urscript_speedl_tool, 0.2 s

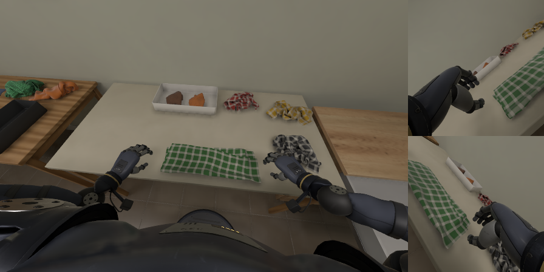R 272 537 214, -10 95 31, -36 -32 88, 37, tips 15 21 124, 21 72 125, 4 73 125, -13 73 122, -27 75 109. L -237 520 248, 21 82 53, -30 57 -76, 36, tips 15 -21 124, 21 -72 125, 4 -73 125, -13 -73 122, -28 -75 109. Base. Head 8 55. Camera 1466, 0 82 57, 100 0 0

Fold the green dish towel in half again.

speedl(in_tool([-0.086, 0.034, 0.004, 0.21, 0.14, -0.30]), a=5) # right
rq_move(150) # right
set_thumb([0.000, 0.000, 0.000]) # right
set_index([0.000, 0.005, 0.000]) # right
set_middle([0.000, 0.006, 0.000]) # right
set_ring([0.000, 0.007, 0.000]) # right
set_little([0.000, 0.006, 0.000]) # right
speedl(in_tool([-0.059, -0.037, 0.003, -0.01, 0.12, 0.17]), a=5) # left
rq_move(149) # left
set_thumb([-0.001, 0.006, 0.000]) # left
set_index([0.000, -0.005, 0.000]) # left
set_middle([0.000, -0.005, 0.000]) # left
set_ring([0.000, -0.005, 0.000]) # left
set_little([0.000, -0.005, 0.000]) # left
set_base([0.000, 0.000, 0.00])
set_head([0.00, 0.00])
